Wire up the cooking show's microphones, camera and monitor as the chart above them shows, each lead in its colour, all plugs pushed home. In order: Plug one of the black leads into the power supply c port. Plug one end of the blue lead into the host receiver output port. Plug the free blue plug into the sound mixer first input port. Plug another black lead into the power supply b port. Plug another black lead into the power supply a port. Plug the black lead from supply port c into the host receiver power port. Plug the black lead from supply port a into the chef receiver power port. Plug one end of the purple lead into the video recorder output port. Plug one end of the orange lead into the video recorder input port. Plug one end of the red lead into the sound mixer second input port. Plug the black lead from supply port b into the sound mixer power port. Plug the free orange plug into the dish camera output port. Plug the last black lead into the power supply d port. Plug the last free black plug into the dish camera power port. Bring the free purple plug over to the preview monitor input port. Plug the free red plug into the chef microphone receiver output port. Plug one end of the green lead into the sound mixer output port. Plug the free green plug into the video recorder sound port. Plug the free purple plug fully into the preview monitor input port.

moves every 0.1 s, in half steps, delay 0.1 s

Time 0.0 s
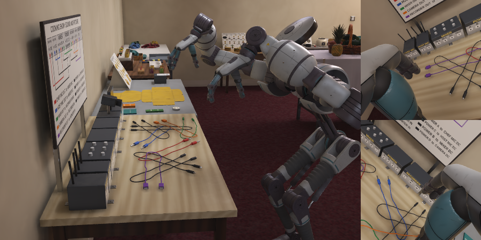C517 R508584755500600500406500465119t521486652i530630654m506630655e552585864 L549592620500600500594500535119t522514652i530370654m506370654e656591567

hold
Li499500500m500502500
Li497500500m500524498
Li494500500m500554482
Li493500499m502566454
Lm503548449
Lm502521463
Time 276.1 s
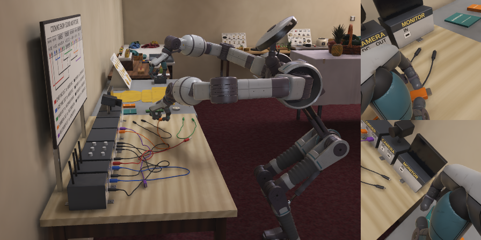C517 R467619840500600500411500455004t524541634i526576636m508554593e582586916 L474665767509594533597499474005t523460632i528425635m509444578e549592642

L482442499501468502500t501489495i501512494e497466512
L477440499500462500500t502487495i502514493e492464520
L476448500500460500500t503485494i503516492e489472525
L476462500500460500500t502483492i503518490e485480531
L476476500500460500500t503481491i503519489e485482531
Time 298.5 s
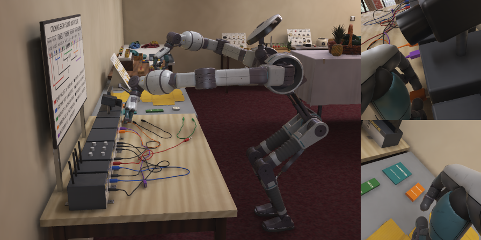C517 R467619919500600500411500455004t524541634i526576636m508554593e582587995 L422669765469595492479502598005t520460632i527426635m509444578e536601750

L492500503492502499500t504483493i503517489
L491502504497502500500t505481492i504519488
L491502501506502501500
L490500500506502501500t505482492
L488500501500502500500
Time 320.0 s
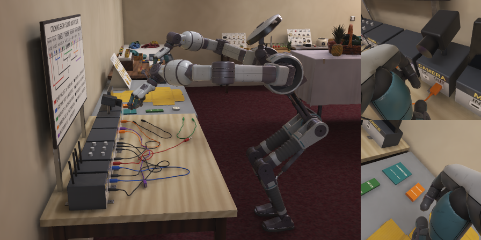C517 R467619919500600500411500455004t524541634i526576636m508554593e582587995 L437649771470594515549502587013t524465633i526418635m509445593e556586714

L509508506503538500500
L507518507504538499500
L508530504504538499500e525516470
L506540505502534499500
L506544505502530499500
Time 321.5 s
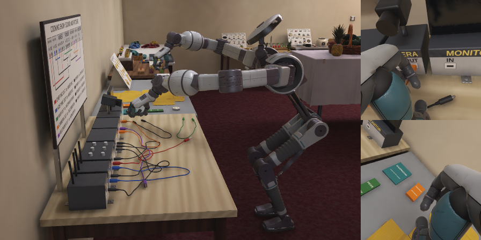C517 R467619919500600501411500455004t524541634i526576636m508554593e582587995 L439663778483594530586500551013t524465633i526418635m509445593e563594704

L479542542500496500500
L482538533
L490536520e482514520
L495534511498498501500
L500528503
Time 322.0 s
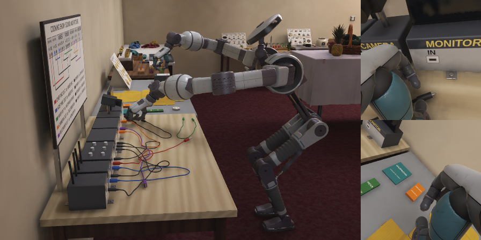C517 R467619919500600501411500455004t524541634i526576636m508554593e582586995 L434674786482594529585500553013t524465633i526418635m509445593e556599713

L500522500
L500514500
hold
hold
Lt500500501
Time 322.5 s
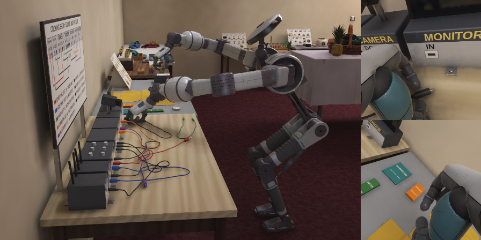C517 R468619919500600500411500455004t524541634i526576636m508554593e582587995 L434677786482594528584500553013t524465633i526418635m509445593e555601713

Lt500499501i500502500
Lt500496501i500505500
hold
Li501505500
Li501505500
Lt500498500i501505500
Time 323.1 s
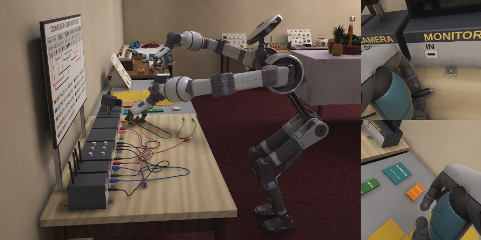C517 R468619919500600500411500455004t524541634i526576636m508554593e582587995 L435677787482594529585500553007t525462633i527424635m509445593e555601713

Lt499498500i500505500
Lt499497500i500505500
Lt499497501i500505500
Lt499496501i500505500
Lt500497499i501503498
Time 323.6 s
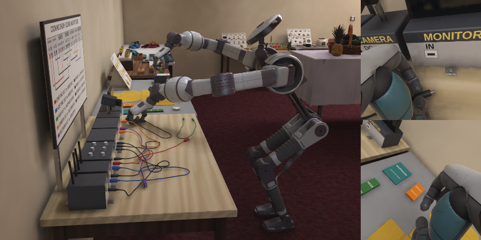C517 R468619919500600500411500455004t524541634i526576636m508554593e582587995 L434677787482594528585500553001t525459633i527431636m509445593e555601714

Lt501490496i502509494m500500497
Lt502483491i504516489m500501496
Lt502482491i504517489
L499504498t502481491i504518489m500500496
L499498498m500500496
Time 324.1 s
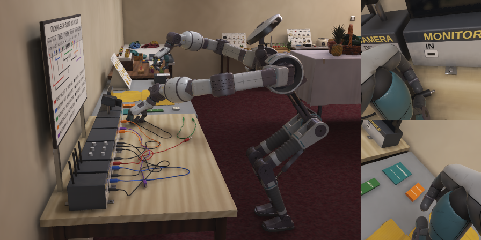C517 R467619919500600500411500455004t524541634i526576636m508554593e582587995 L434677786482594528584500553000t525457632i528433634m509446589e555601714

L499488498t502481491m500500496
L500476500t502482491i504516490m500500496
L500462500t502486494i503513493m500500496e503478498
L500454500t501491496i502510495m500500496e503472498
L500454500t501492497i502508496m500500496
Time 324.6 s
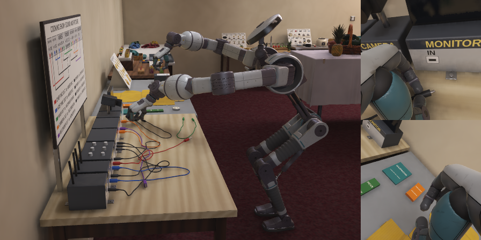C517 R467619919500600500411500455004t524541634i526576636m508554593e582587995 L434671786481594528584501554000t525457633i527433635m509446582e556599713

L502472499m500499497
L500488500
hold
hold
L502484486501496502500
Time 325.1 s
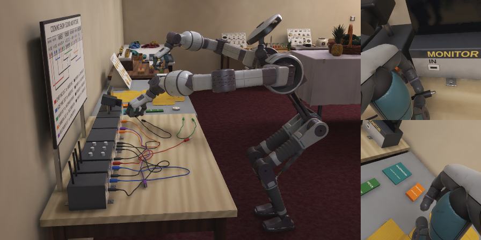C517 R467619919500600500411500455004t524541634i526576636m508554593e582587995 L434666786482594528584500554000t525457633i528432635m509445579e556596713

L505466469500490503500
L505446449499484506500e521472478
L509436437497480507500
L511434423496474508500
L514446413493470507500t502490495i501509495e529476472
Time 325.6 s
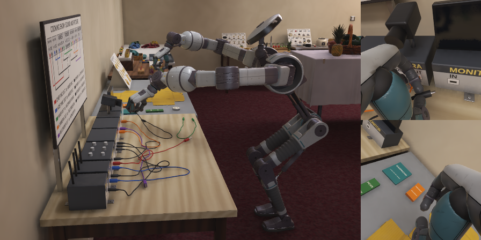C517 R467619919500600500411500455004t524541634i526576636m508554593e582586995 L436655775474593525577504564000t525458633i528432635m509445579e560592708

L511462403493468507500t502488494i501511493e529482472
Re500498500 L513478399493466507500t502486493i502513492e526492474
L512494395490466507500t502484492i503515491e524496478
L511494396489466508500t503482491i504516490e518492484
L514506393490464507500t503481490i504518489e515506484
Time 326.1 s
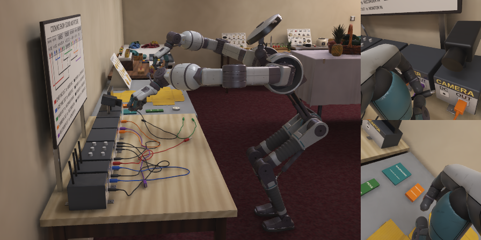C517 R467619919500600500411500455004t524541634i526576636m508554593e582586995 L438647749462592510555514582000t525457633i527433635m509445579e568588701

Re500506500 L512504395490464507500e513506488
L512504395489464505500e507504493
L509496397487464507500i504518488e505498496
L514508396488464504500e497512500
L509512397488464504500e498510501
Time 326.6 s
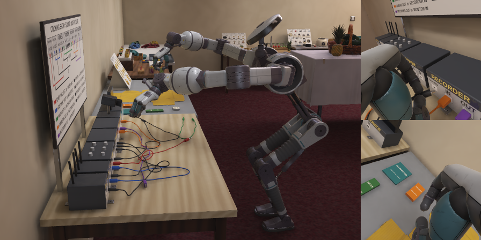C517 R467619919500600500411500455004t524541634i526576636m508554593e582586995 L441648721456589489526524594000t525457633i527433636m509445579e572589697

L509530400487466502500e494514505
L507540408488468504500e489520508
L508558420488472501500e485530511
L502550434490476503500
L505542452493482500500
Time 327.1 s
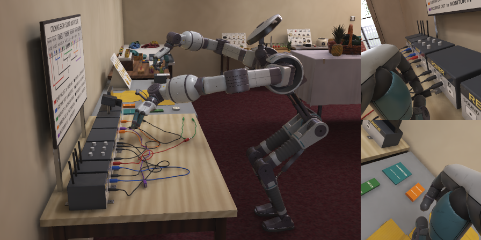C517 R467619919500600500411500455004t524541634i526576636m508554593e582586995 L443656696460586470499533594000t525457633i527433636m509445579e570593698

L504530468494488499500
L501514484
Lt502484492i503515491m500499499
Lt501488494i502511493m500499498
Lt501492496i501508496
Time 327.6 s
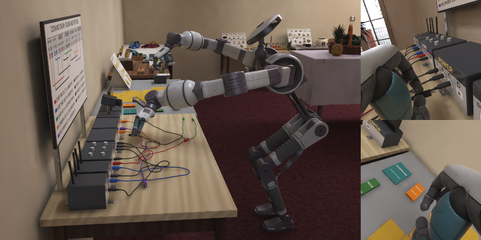C517 R467619919500600500411500455004t524541634i526576636m508554593e582586995 L444662690462585464492536593000t525457633i528433636m509444578e568597700

hold
L490506500500494497500m500500501
L477514499501488492500
L466520500501484487500t502490495i502509494
L464522501501484487500t502488494i502511493
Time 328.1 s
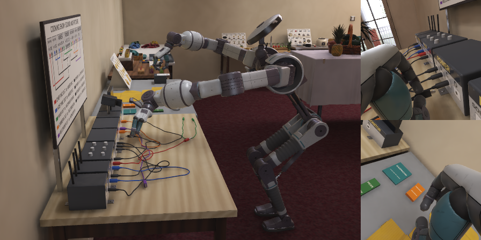C517 R468619919500600501411500455004t524541634i526576636m508554593e582586995 L441663690467587463489535593000t525457633i527432636m509444578e564598703

L466518500500488490500t502486493i503513492e446514562
L470516500501492494500t502484492i503515491
L482508499t502482490i503516489
Lt503481490i504518488
Lt502484492i502515490
